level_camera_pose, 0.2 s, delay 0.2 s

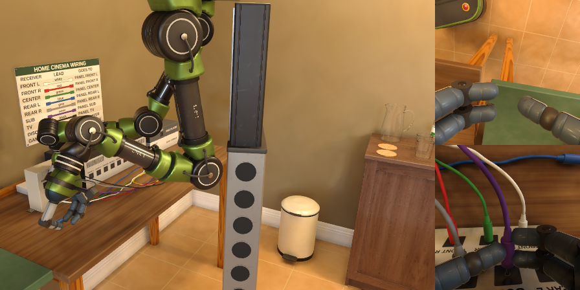R -583 627 1286, -12 99 -5, -35 -8 -93, 4, tips 0 -10 126, 12 12 131, -12 10 130. L -352 483 762, -11 99 7, -36 2 -93, 18, tips 0 18 129, 12 -17 131, -12 -17 131. Base. Camera 726, 1 33 94, 100 -3 0
R354657572488599495465492407004t500500500i500500500m500500500 L412621441489599507464502407018t500500500i500500500m500500500 B500500500

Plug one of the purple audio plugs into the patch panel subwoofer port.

R352657573488599496465492407000t500511493i500489494m500489494
